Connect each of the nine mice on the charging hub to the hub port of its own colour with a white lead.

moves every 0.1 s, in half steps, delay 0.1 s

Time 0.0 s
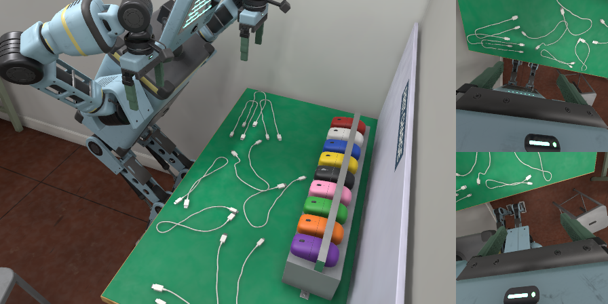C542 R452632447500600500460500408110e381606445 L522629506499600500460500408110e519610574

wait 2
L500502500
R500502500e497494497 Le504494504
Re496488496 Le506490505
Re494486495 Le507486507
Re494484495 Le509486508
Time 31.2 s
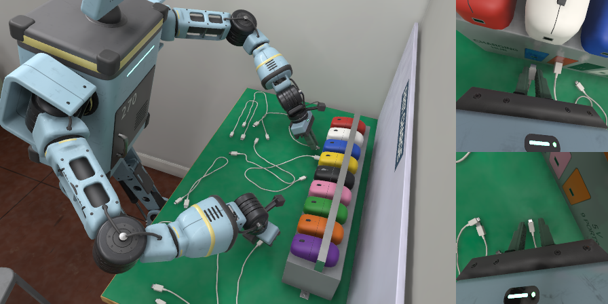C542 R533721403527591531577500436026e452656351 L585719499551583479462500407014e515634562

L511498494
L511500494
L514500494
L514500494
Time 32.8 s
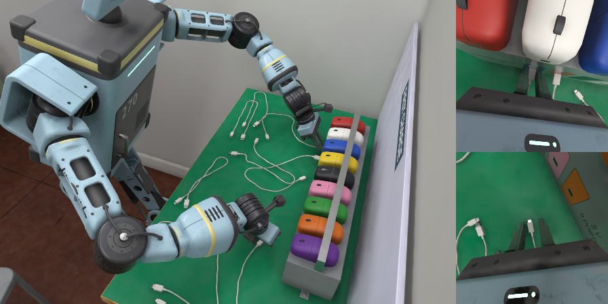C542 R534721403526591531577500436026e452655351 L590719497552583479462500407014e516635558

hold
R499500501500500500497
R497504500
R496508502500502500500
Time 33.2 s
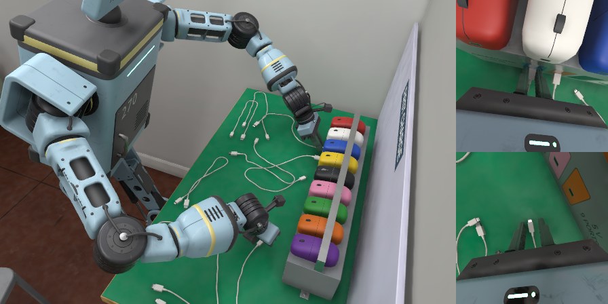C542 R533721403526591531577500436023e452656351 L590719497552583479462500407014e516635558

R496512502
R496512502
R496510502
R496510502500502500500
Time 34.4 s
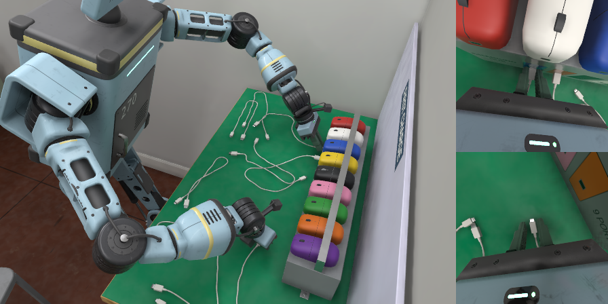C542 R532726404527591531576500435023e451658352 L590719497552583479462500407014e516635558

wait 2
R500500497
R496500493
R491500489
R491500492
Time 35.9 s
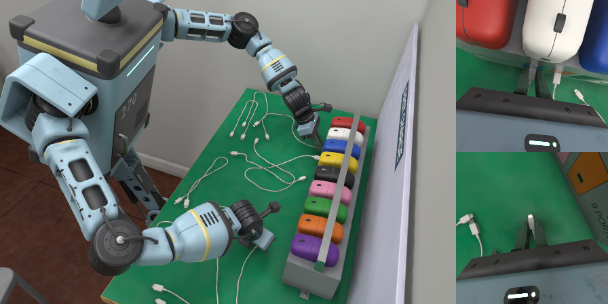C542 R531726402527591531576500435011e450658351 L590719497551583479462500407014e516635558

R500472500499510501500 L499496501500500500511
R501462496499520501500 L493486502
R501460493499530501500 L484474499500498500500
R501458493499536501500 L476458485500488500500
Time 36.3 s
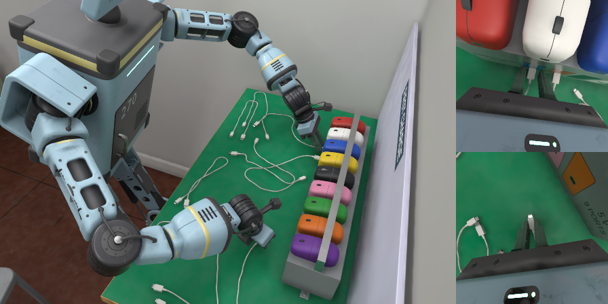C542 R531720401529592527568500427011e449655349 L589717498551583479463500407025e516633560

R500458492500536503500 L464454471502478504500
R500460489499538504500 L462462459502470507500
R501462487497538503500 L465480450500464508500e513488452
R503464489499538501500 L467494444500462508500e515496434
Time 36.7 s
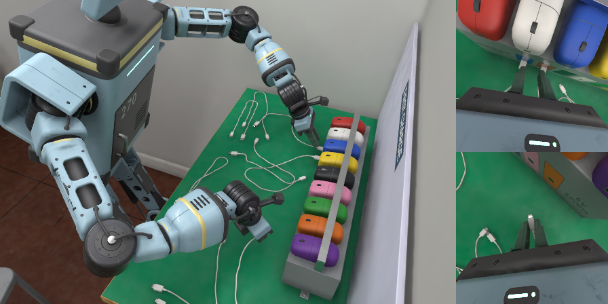C542 R531711399534593517545500411011e449653348 L582708491551585489479500402025e517629555

R501462487500538503500 L469502440500462508500
R498466487499538504500 L467516439500462508500
R501466487500538503500 L471522440500464508500
R502472486500538503500e511488500 L474532446499464507500
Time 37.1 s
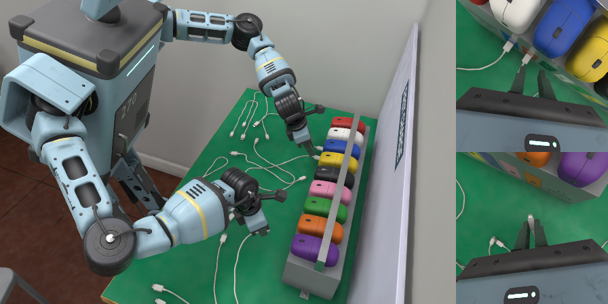C542 R531704397535593507519500402011e450651348 L575710478547588503507500400025e519632539

R501476484500538503500e513488501 L477538451499464507500
R502478486499536504500 L482546464499468507500
R504478484500536503500 L488542472497476506500
R504488484500538503500 L492540485497486503500e489522465
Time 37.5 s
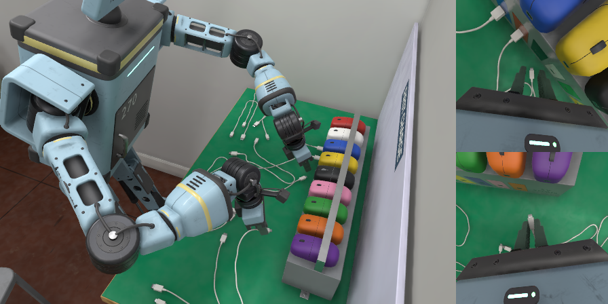C542 R531698394534594497491500400011e452649348 L571718469540591514532500405025e518640524

R505494486500538503500 L497528494
R511500486500532503500 L500514500
R514510485500524503500 L500506500
R514516488
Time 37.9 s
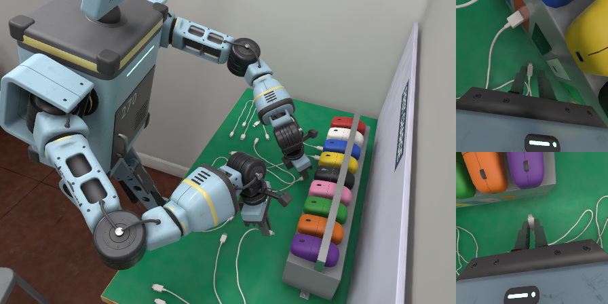C542 R533698390530595489466500406011e455650351 L570723468538591515536500407025e517642522

R511518491500504500500
R507512496
hold
hold
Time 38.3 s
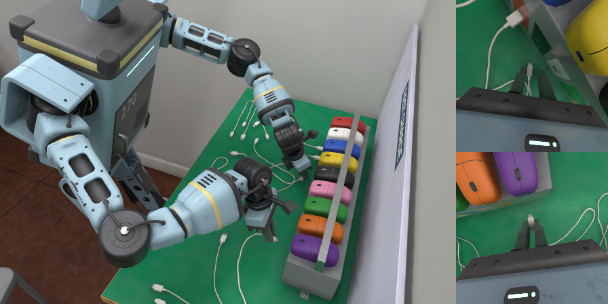C542 R535700389529595488462500407011e456651352 L570723467538591514536500407025e517642522

R500500500
L500500500500498500497
R506498497 L499502501500492500497
R514494494 L497506503500486500500
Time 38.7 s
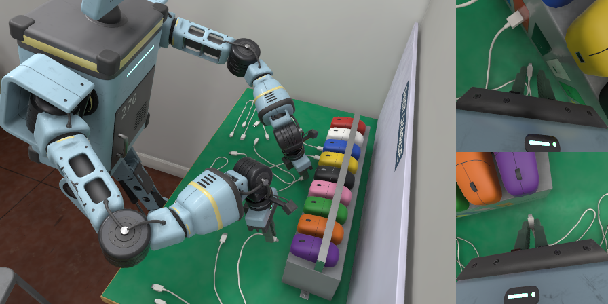C542 R535700388529595488463500407011e456651352 L570723468538591515538500407022e517642521

R517492494 L497510503500482500500
R517492494500502500500 L497514503500484500500
R515492492 L497516500
R515492492 L500516500
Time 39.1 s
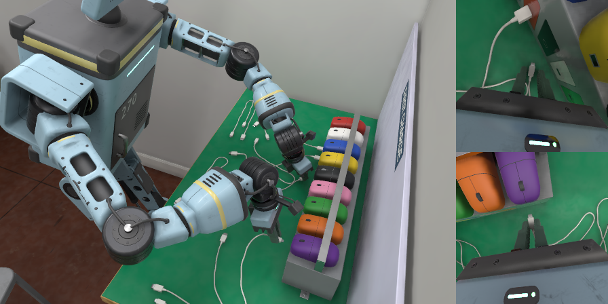C542 R539699387529595488462500408011e458650353 L570726468536591519547500412022e515644519

R517494494 L500514500
R517498494 L500510500
R515500495 L500506500
R514500494 L500502500500498500478
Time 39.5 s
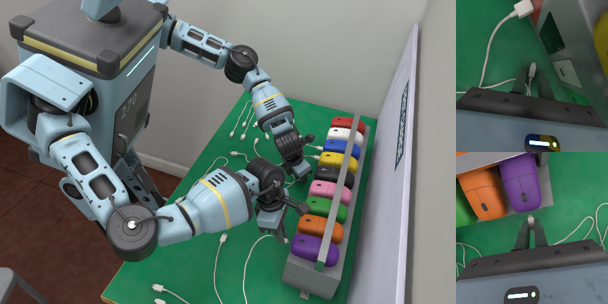C542 R543698386529595488462500408011e460649355 L570728468536591519547500412022e515646518

R514500494 L500502500
R514500494 L500502500500500500500
R520500491
R525500488
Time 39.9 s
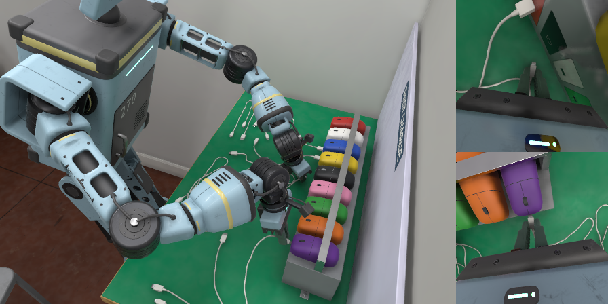C542 R543698385527596489462500408011e461649356 L569728468536591519548500412011e515646518

R531500485
R535502483
R536502482
R531502485
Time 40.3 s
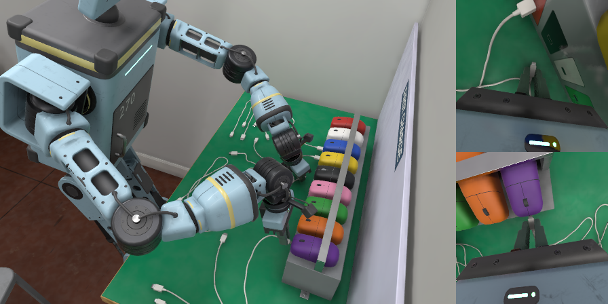C542 R544698385525596490462500407012e462649357 L569728468537591519547500412011e515646518

R514502491
R500502497
R499502499e488496489
hold
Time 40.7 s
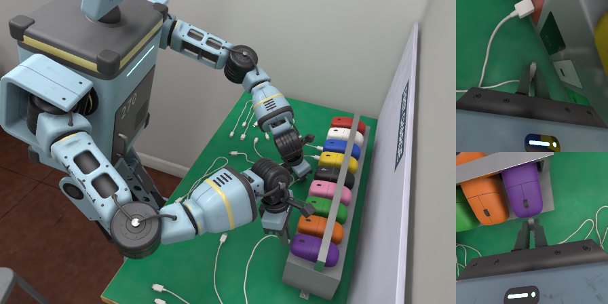C542 R544698385529595488462500407011e461649355 L570728468536591520548500412011e515646518

hold
hold
R500500500 L500502500
R500500500500500500510
R500500500500500500506
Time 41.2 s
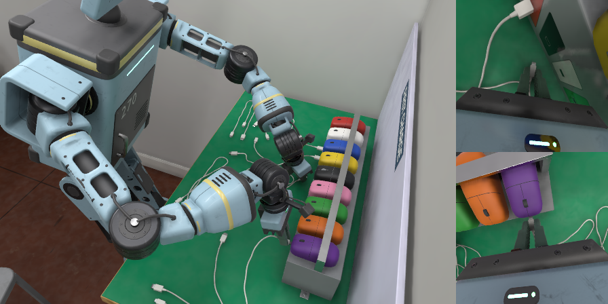C542 R544698385529595488462500408011e460649355 L570728468536591520548500412011e515646518

hold
hold
hold
R497500500
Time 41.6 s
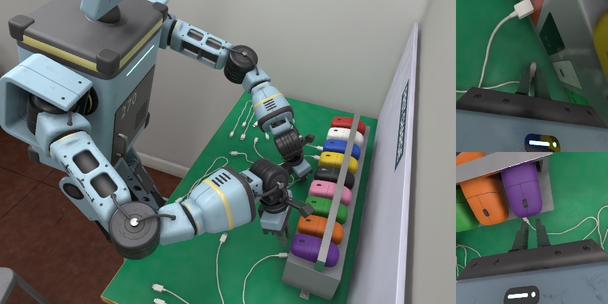C542 R544698385529595488462500408017e460649355 L570728468536591520548500412011e514646518

R496500502500500500483
hold
R499500501
hold
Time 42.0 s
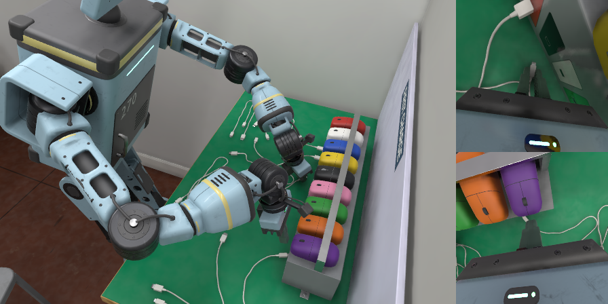C542 R543698385529595488462500408000e460649355 L570728468536591520548500412011e514646518

R500500500
R506500497
R514500494
R517498494
R517498494
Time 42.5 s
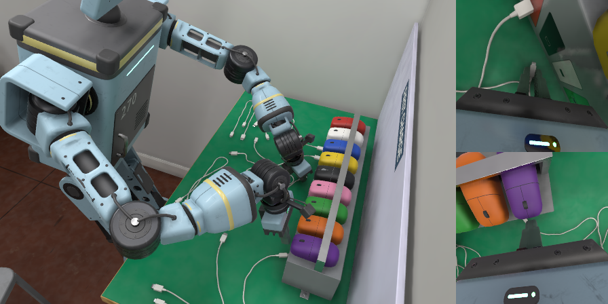C542 R545698384529595488462500408000e461648356 L570728468536591520548500412011e514646518

R517500494
R522500491
R522500491
R520500491
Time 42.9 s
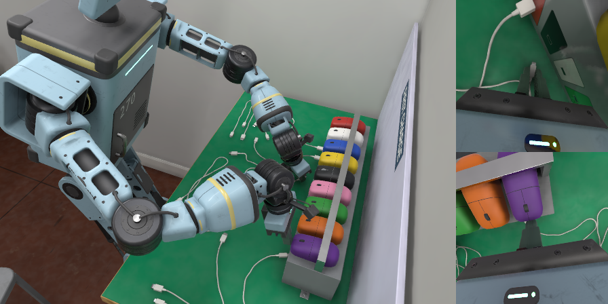C542 R546698384527596489462500408000e462648357 L569728468536591519547500412011e514646518

R504500498
R487500505
R485500508
hold
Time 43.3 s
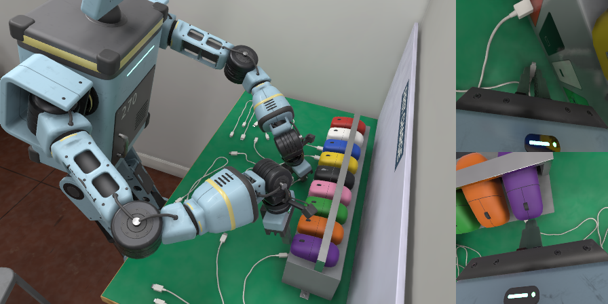C542 R544698385529595488462500408000e460649355 L570728468536591519548500412011e515646518

hold
hold
R500502500497500494500
R500502500495500490500
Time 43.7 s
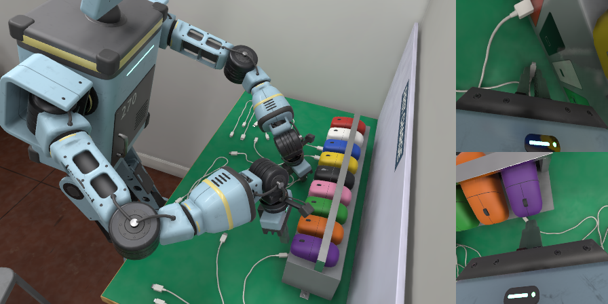C542 R544698385531594487462500408000e460649355 L570728468536591520548500412011e514646518

R506502497
R514500494
R517500494
R517500494
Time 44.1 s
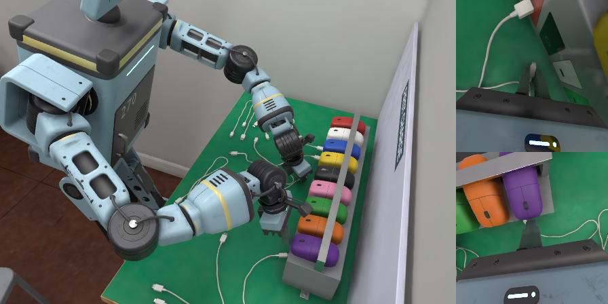C542 R546698384533593486462500408000e460649355 L570728468536591520548500412011e514646518

R517500494
R522500491
R524500489
R520500491
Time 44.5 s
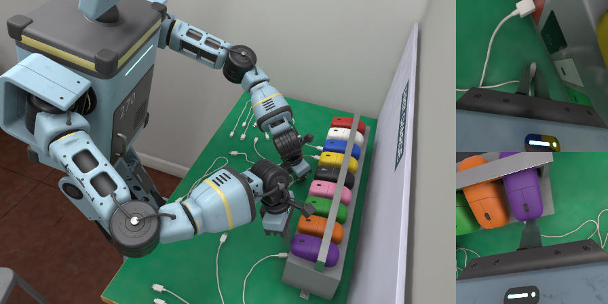C542 R546698384531594487462500408000e461649356 L569728468537591519547500412011e514646518

R504500498
R487500505
R485500508
hold
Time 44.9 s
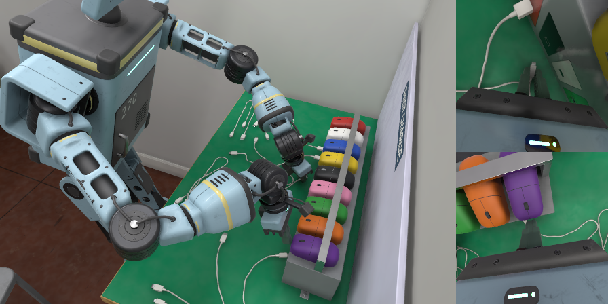C542 R544698385533594486462500408000e459650354 L570728468536591519548500412011e515646518

hold
R500500500
R500500500499500499500
R500502500497500494500
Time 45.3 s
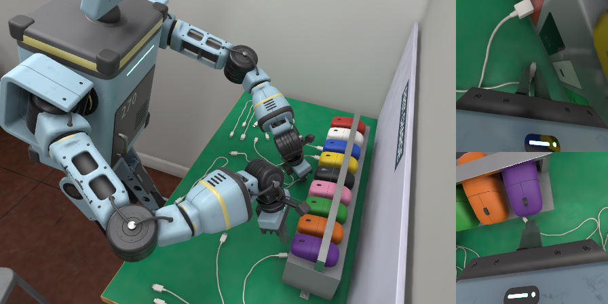C542 R544698385533593486462500408000e459650354 L570728468536591520548500412011e515646518

R501502499495500490500e493498490
R507502496
R513500495
R517498494
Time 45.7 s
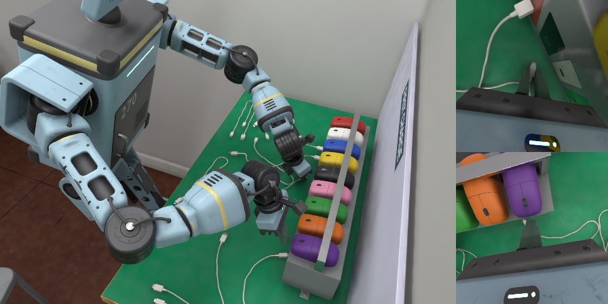C542 R545699384537591484462500408000e459650354 L570728468536591520548500412011e515646518

R517500494
R518500492
R522500491500500497500
R524500489
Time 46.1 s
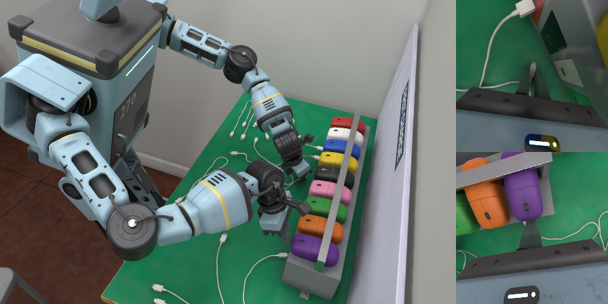C542 R546698384536592485462500408000e460650355 L569728468536591519547500412011e515646518

R520500491
R504500498
R487500505
R485500508
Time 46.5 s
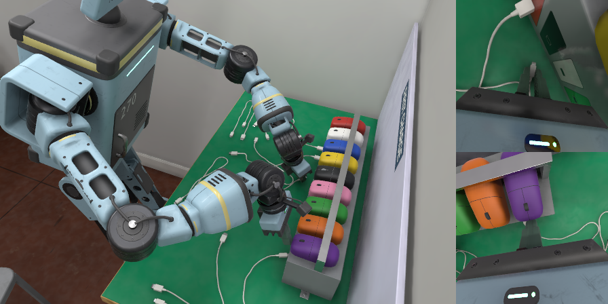C542 R545698385537592485462500408000e459650354 L570728468536591520548500412011e515646518

hold
hold
hold
R500498500505500510500
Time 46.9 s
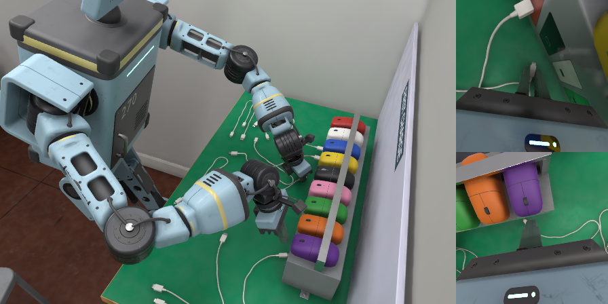C542 R544698385538591484462500408000e458650353 L570728468536591520548500412011e515646518

R500496500508500518500
R507496498506500514500
R513500495
R515500492
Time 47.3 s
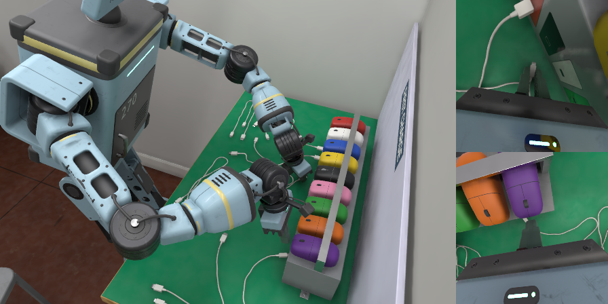C542 R545698385529595488462500408000e461649355 L570728468536591520548500412011e515646518

R515498492500500500500
R518500492
R522500491
R524500489
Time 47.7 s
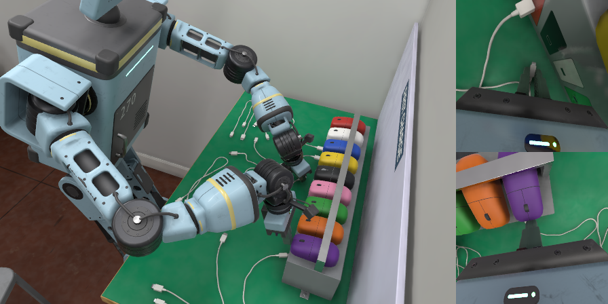C542 R546698384527596488462500408000e462649357 L569728468537591519547500412011e515646518

R520500491
R504500498
R487500505
R485500508
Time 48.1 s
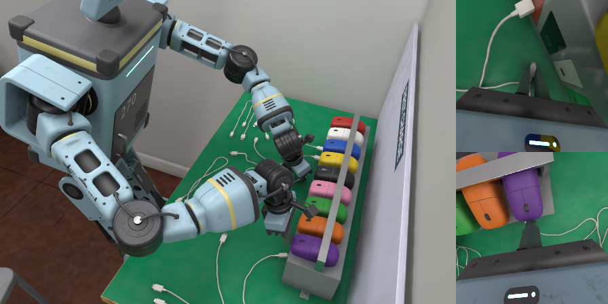C542 R545698385529595488462500408000e461649356 L570728468536591520548500412011e515646518

hold
hold
R500500500
R497500500500500500521 L500500500
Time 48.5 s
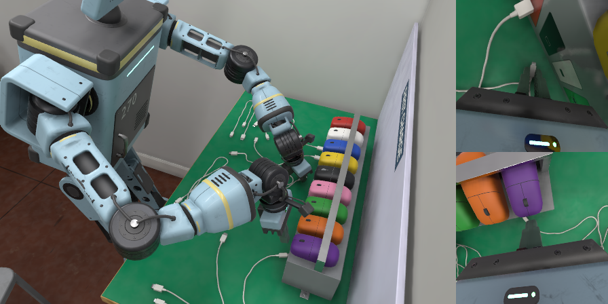C542 R544698385529595488462500408000e460649355 L570728468536591520548500412011e515646518

R490504505500498500500e493496493 L500486503500502500500
R485508510500494497500 L502470507500506500500
R483516515498484493500 L508448518500516500500
R485530519495476490500 L509438534501526501500e520450566
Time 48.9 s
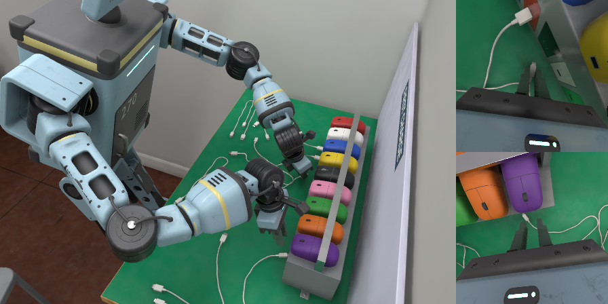C542 R541700387532594489467500406021e458650353 L570722470538591517542500409011e517642523

R492540520495472487500 L515434548501532499500e519444582
R499546518497470486500 L519438556500536500500e512450589
R505556515498470484500 L519446565501536501500e505458593
R512554511498472484500 L523446572500536500500e497460593
